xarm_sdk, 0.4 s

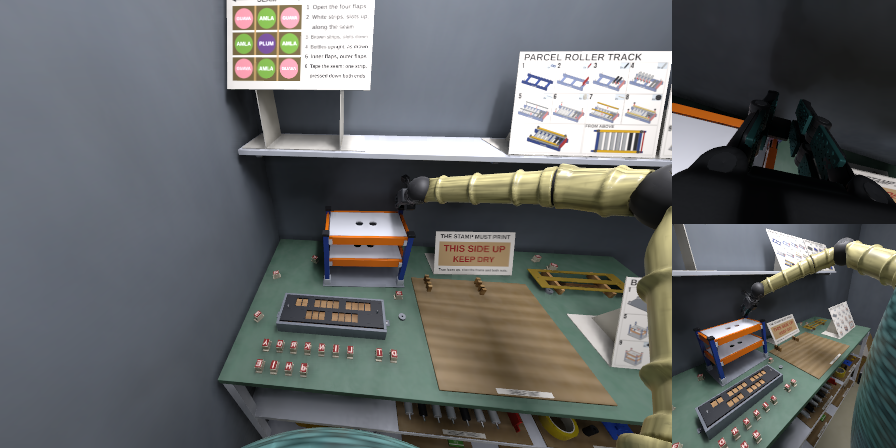R 1004 -191 320, 77 6 -64, 8 -100 0, 26. Base. Camera 138 8 805, 81 8 -58, 10 -100 0
arm.set_servo_cartesian([1004.4, -190.7, 319.6, -180.0, -50.3, 4.4])
arm.set_gripper_position(197)
base.move(0.0, 0.0, 0.0)

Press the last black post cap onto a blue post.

arm.set_servo_cartesian([1004.0, -191.1, 309.1, -180.0, -50.3, 4.5])
arm.set_gripper_position(100)
